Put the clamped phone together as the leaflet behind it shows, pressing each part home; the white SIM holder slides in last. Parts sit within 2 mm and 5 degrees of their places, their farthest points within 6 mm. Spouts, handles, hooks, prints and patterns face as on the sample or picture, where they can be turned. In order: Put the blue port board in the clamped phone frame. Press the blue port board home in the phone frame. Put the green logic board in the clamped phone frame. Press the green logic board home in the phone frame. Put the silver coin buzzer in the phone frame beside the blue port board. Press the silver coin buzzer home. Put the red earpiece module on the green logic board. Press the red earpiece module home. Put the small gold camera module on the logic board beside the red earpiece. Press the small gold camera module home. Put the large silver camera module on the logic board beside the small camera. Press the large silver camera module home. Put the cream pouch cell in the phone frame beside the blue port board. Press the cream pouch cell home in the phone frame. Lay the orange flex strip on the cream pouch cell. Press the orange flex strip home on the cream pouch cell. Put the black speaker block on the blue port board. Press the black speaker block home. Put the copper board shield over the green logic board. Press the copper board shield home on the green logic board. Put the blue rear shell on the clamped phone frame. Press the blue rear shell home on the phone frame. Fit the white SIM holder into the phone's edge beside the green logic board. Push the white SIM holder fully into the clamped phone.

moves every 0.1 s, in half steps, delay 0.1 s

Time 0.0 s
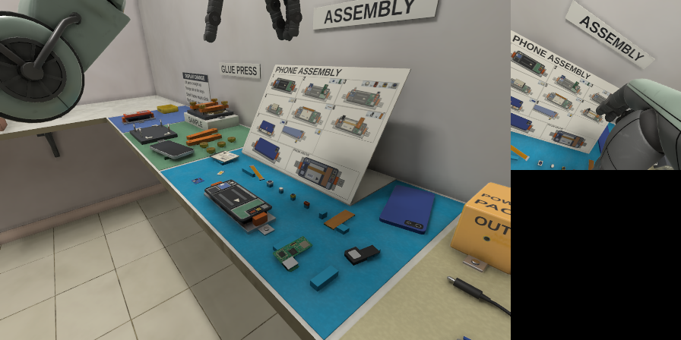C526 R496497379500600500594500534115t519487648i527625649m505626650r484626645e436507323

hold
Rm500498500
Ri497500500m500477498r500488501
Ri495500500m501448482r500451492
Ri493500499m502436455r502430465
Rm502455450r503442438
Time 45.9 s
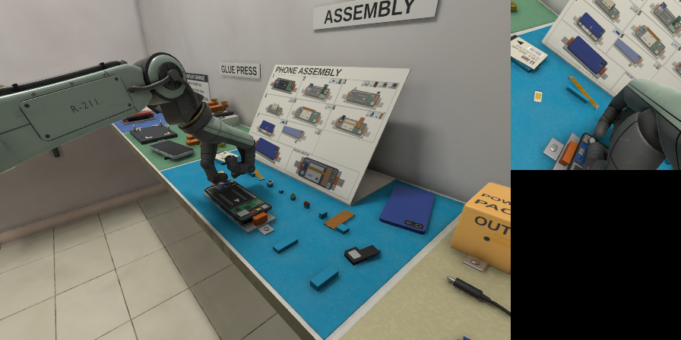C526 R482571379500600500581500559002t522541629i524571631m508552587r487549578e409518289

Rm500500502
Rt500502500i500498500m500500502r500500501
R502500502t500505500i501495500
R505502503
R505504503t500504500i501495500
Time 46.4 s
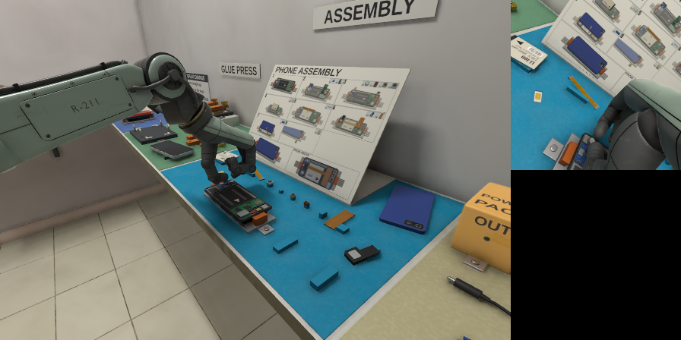C526 R482571380500600500581500559000t522544629i525568631m508552590r487549580e409518289

R504504501t500503500i500495500
R502510502t500503500i500496500
R500516502t500504500
R500520500t500502499i500497499m500500499r500500499
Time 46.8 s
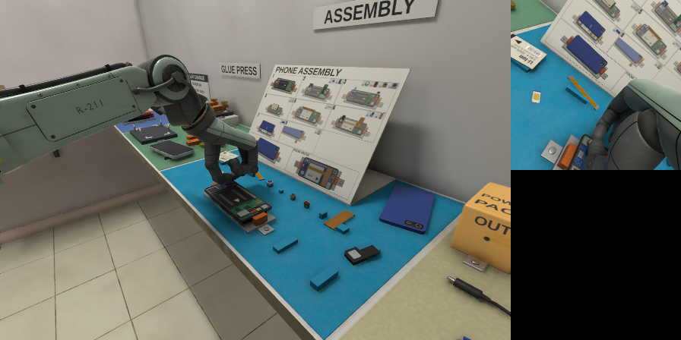C526 R483573380500600500581500559000t522548629i525563631m508552590r487549580e409518290

R500526500t501504498i501496498m500500497r500500497
R502532500498500500500t501505498i501495498m500499496r500500496
R500536500t501505498m500500496
Rm500500496r500500497
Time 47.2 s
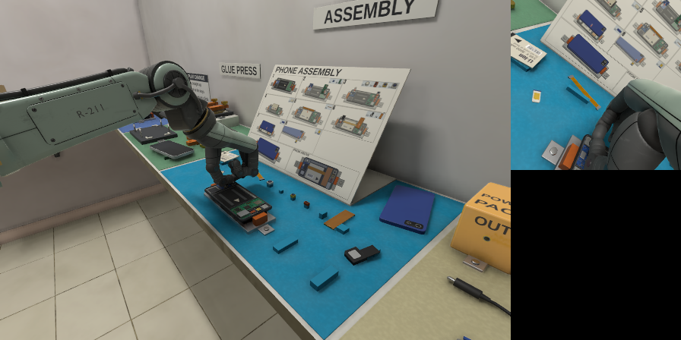C526 R484574381501600502581498559000t522547627i526562628m508552586r487549576e410518290

R500532498m500500496r500500497
R497522496
R497510496t501506500m500500496r500501497
R495498497
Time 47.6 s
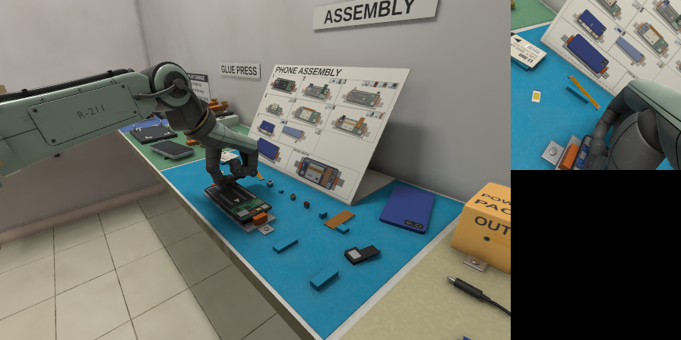C526 R484574381500600501581499559000t522547626i526562628m508552582r487549573e410518290

R495490495m500500496r500501497
R497490496m500501497r500501497
Rr500501497
Rm500501498
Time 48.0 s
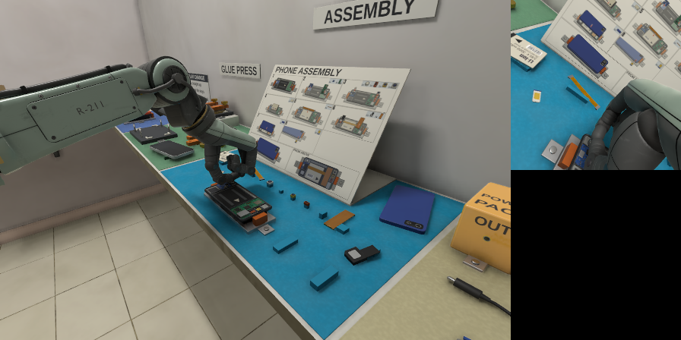C526 R483572380500600500581500559000t522548628i525562630m508553577r487551569e409518290

Rm500501499r500501499
Rm500501499
hold
R504494497t501504498i501497498m500500501r500500501
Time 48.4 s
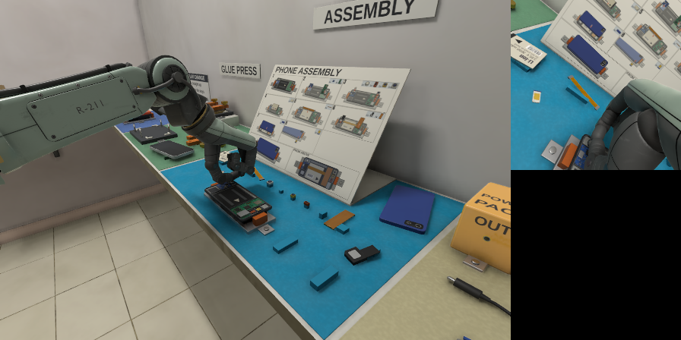C526 R483573380500600500581500559000t522548628i525562630m508554576r487552568e409518290

R509484494t500498500i499503500m500499507r500498506
R532482485500502500500t500494500i499509500m500499510r500497508
R556486474500504500500t500493501i499509501m499501509r500499507
R575492466500506500500i499506501m500500503r500499506
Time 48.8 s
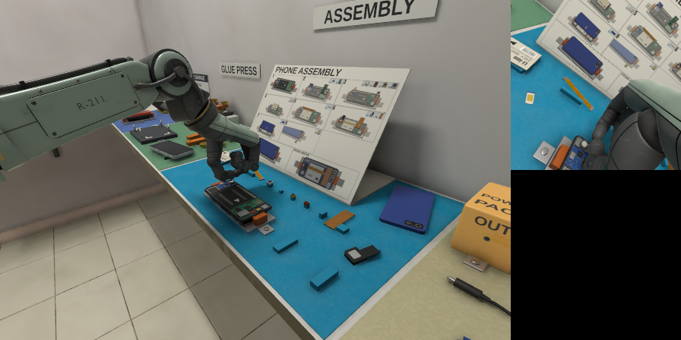C526 R488570378500600500581500558000t522544628i525568630m508553584r487549574e411518291

R584496462500506500500m500500503r500499504
R585498459500506500500m500500502r500499503
R584498460500506498500m500500502
R576500464498506498500m500500502
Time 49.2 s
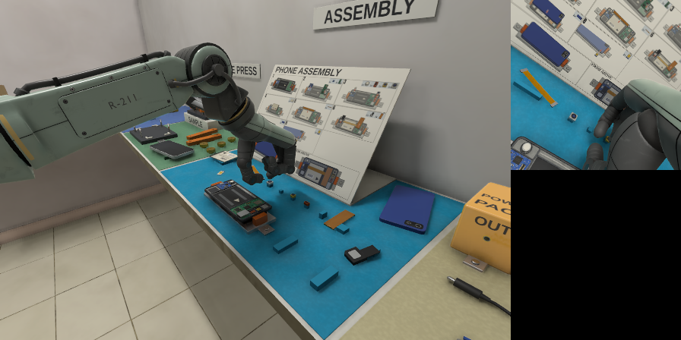C526 R506569369499600501584500555003t522541629i524572631m508553588r487548579e418517295

R567500468498506498500t500501500
R554504474500504498500
R541508481
R526512488500502500500
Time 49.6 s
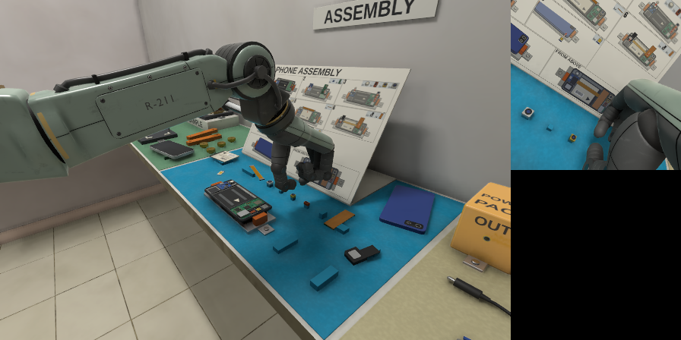C526 R520569363500600500586500552002t522541629i524572631m508553589r487548580e424516297

R511512496
R504508497500502498500
hold
R498500500
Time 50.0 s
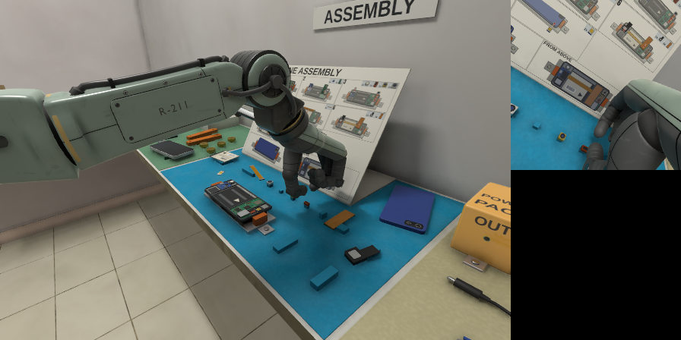C526 R523571361500600500586500551002t522542629i524572631m508553589r487548580e425516298

hold
hold
R500504500
R500510500
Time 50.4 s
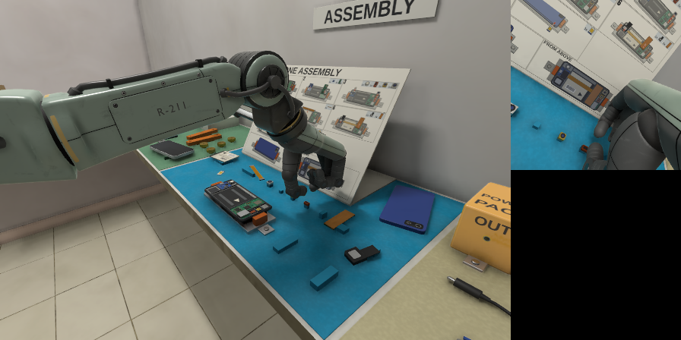C526 R522572361500600500586500551002t522542629i524572631m508553589r487548580e425516298

R500520500
R500526500
R500524500
R500518500
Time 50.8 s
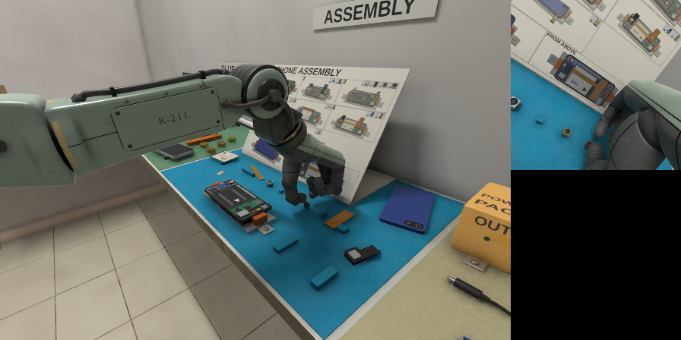C526 R522577361500600500586500551002t522542629i524572631m508553589r487548580e425516298

R500510500
hold
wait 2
Rt500504500i501496500
Rt500505500
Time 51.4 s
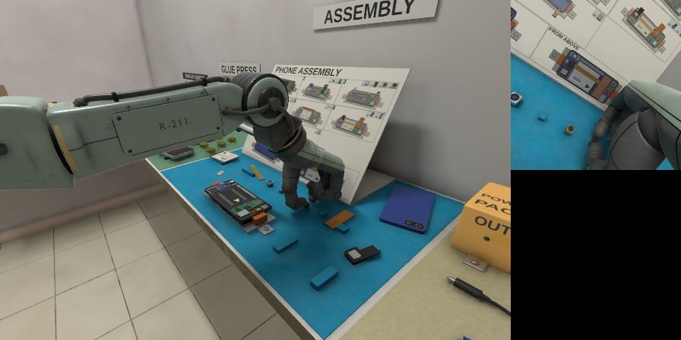C526 R522578361500600500586500551001t522542629i524571631m508553589r487548580e425516298

Ri500496500
Rt500504500i500495500
Rt500503500
Rt500500499i500499499
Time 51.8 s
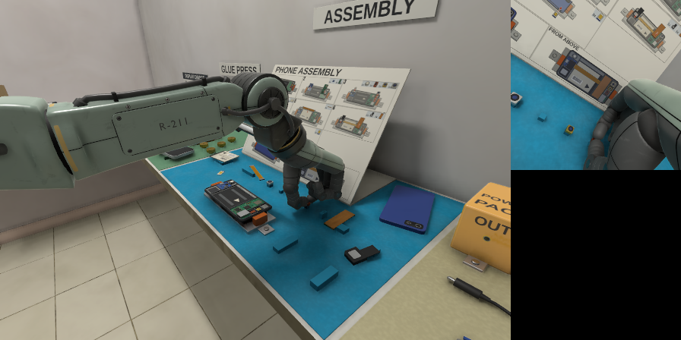C526 R522578361500600500586500551000t522546630i524567632m508553589r487548580e425516298

Rt501503497i501497497m500499498r500500498
Rt501505496i501495496m500499496r500500496
R500490500500498500500
R498474500500496500500t501506497i501494497m500500496r500500496
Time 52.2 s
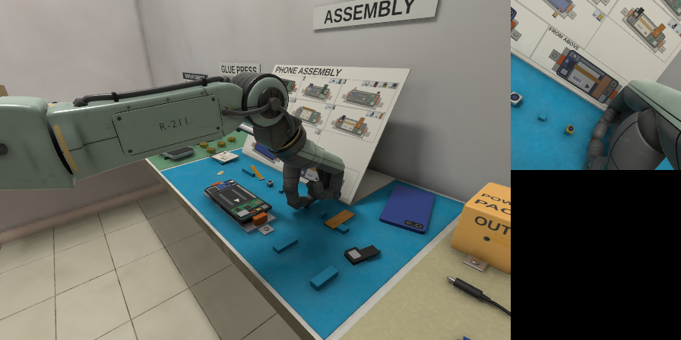C526 R522577361500600500586500551000t522546629i525567631m508552586r487548576e425516298

R489462496500482500500m500500496r500500497
R476458491500462500500m500500496r500500497
R467470489500448500500m500500496r500501497
R465488487500442502500
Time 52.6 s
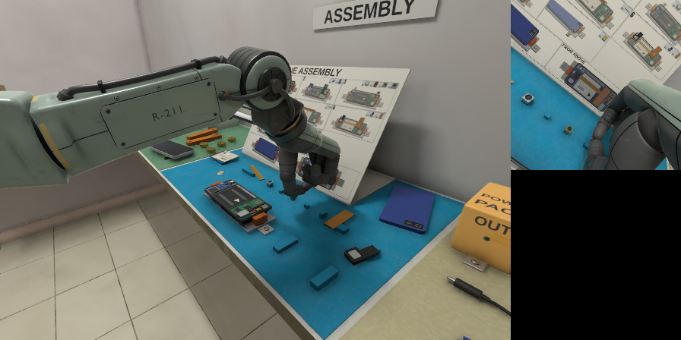C526 R518569360501600500570500571000t522546629i525567631m508552581r487549572e423516295

R465498487500438502500m500500496r500501497
R465500489500438502500
R465502489500440502500m500501497r500501497
R465502487500440502500
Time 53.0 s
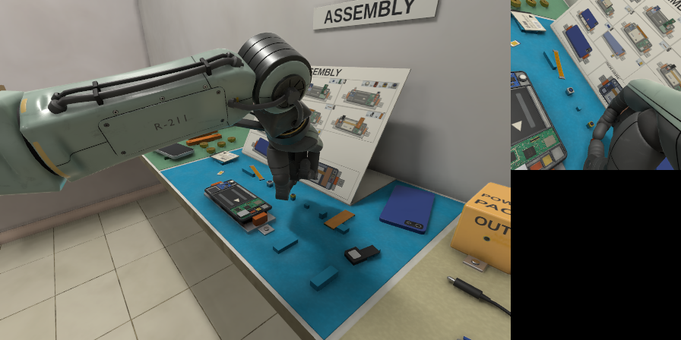C526 R510569357501600500531500595000t522546629i525567631m508553577r487550569e425516294

R465500487498438502500
R463500487498438502500m500501499r500502499
R463500487500440502500
R465500487500440502500
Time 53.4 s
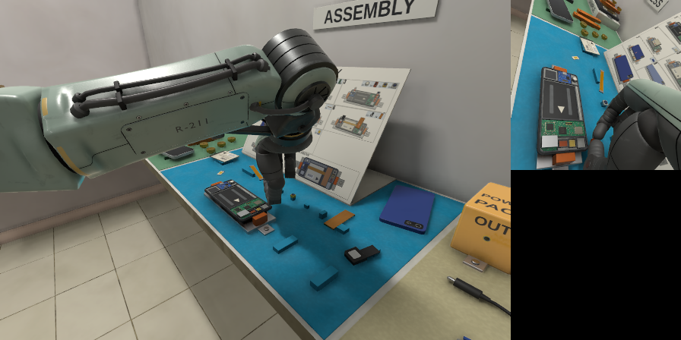C526 R502569355501600500485500599000t522546629i525567631m508554576r487552567e430515295

R469504488498444502500
R471510490498452502500
R480512494498468502500
R489514498498484502500
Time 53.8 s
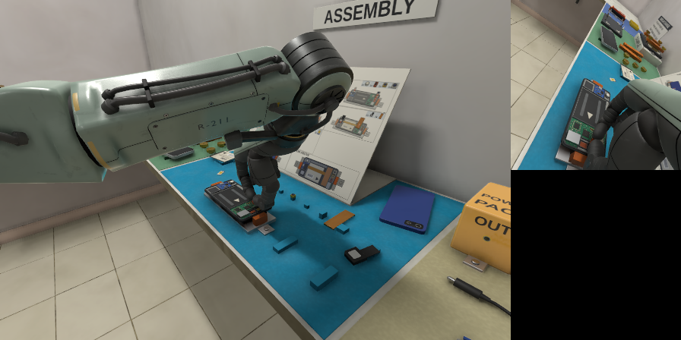C526 R496570352500600500452500588000t522546629i525567631m508554575r487552567e435514297

R496510499
R500504498500498500500
hold
hold
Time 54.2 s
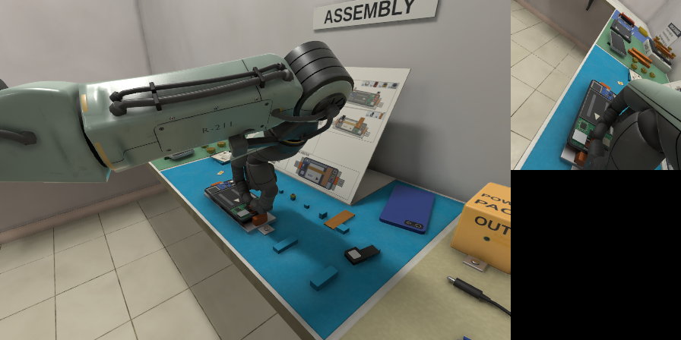C526 R495572352500600500449500586000t522546629i525567631m508554575r487552567e435513298

R500502500
R500506500
R500510498
R500510498
hold
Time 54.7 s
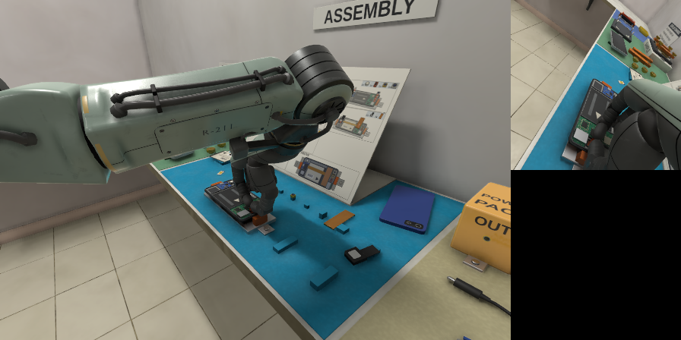C526 R495573352500600500449500586000t522546629i525567631m508554575r487552567e435513298

hold
hold
R498500502t500503499i500497499
Rt500501500i500499500
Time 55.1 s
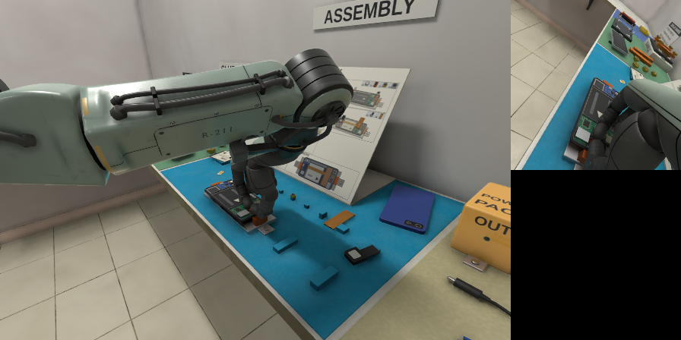C526 R495574352500600500450500586000t522546629i525567631m508554575r487552567e435514298

R497498505t500499500i500501500
R495500507
Rt501499499i500502500
Ri500502500
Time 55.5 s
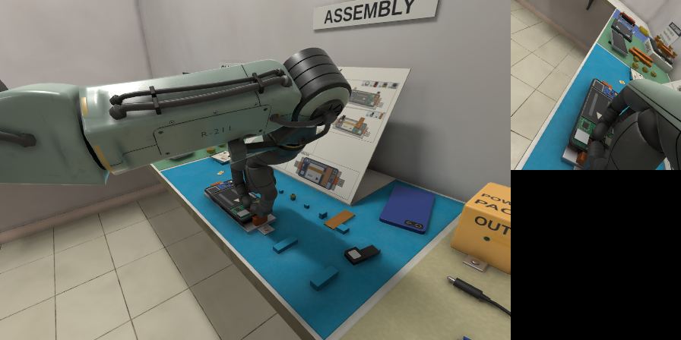C526 R495573353500600500450500586000t522543629i525568631m508554575r487552567e435514298

R502500500t500499499i499503500
R503498495
R503492493i500502500m500500501r500499501
R503490493m500499506r500498506
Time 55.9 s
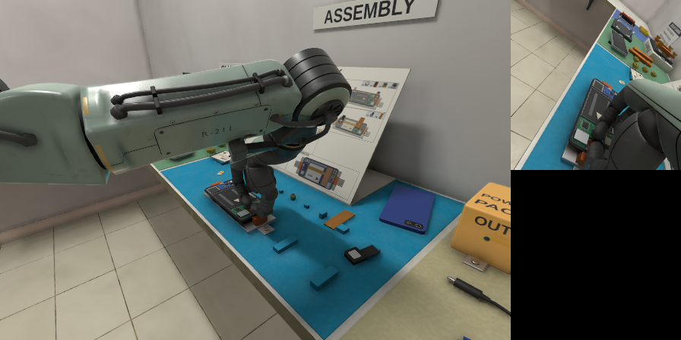C526 R495573352500600500449500586001t522542628i524571631m508554575r487552567e435514297

R505492493m500498509r500497508
R505494493m500498509r500497508
R503496495m500500507r500499506
Rm500500505r500500504
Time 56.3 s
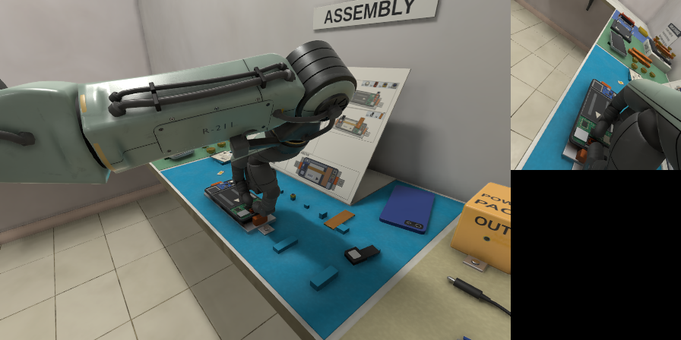C526 R496571351500600500450500586001t522542628i524571631m508552585r487548576e435513297

hold
hold
R500500502500502500500t500503500i500496500r500500501
R499502504t500505500i500495500
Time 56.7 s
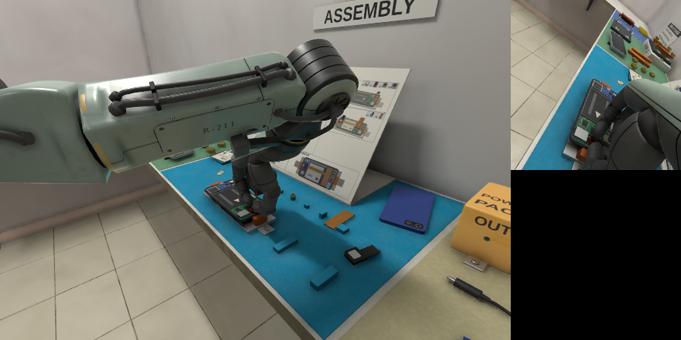C526 R496571351500600500450500587000t522542628i524571631m508552589r487549579e435513297

R497502507500502500500i500495500
R497504505500502500500t500504501i501495500
R498510502t500503500i501495499
R498516500t500504500i500497500
